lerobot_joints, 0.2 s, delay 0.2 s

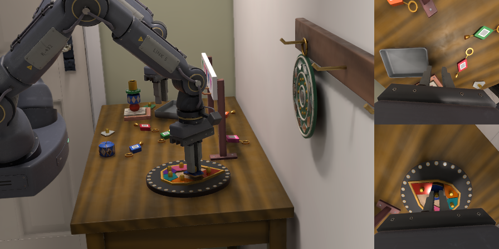R joints -2 47 0 90 -28 47 71, 523 -186 45, 0 0 -100, -75 -66 0, 11. L joints 18 31 2 100 -28 47 -34, 456 341 79, 0 -1 -100, -59 -80 0, 25. Torso joints 509. Base. Camera 446 -1550 603, 5 95 -31, 100 -6 -5
{"right_j1.pos": -2.2, "right_j2.pos": 46.8, "right_j3.pos": -0.1, "right_j4.pos": 89.9, "right_j5.pos": -27.7, "right_j6.pos": 47.3, "right_j7.pos": 70.6, "right_grip.pos": 10, "left_j1.pos": 18.2, "left_j2.pos": 30.6, "left_j3.pos": 2.2, "left_j4.pos": 99.7, "left_j5.pos": -27.7, "left_j6.pos": 47.1, "left_j7.pos": -34.2, "left_grip.pos": 23, "t1.pos": 508.5, "forward.pos": 0.0, "left.pos": 0.0, "turn_left.pos": 0.0}

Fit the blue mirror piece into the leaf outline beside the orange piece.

{"right_j1.pos": -2.2, "right_j2.pos": 46.8, "right_j3.pos": -0.1, "right_j4.pos": 89.9, "right_j5.pos": -27.8, "right_j6.pos": 47.3, "right_j7.pos": 70.5, "right_grip.pos": 8, "left_j1.pos": 31.8, "left_j2.pos": 29.3, "left_j3.pos": 3.0, "left_j4.pos": 94.2, "left_j5.pos": -25.3, "left_j6.pos": 49.2, "left_j7.pos": -54.8, "left_grip.pos": 23, "t1.pos": 508.5, "forward.pos": 0.0, "left.pos": 0.0, "turn_left.pos": 0.0}
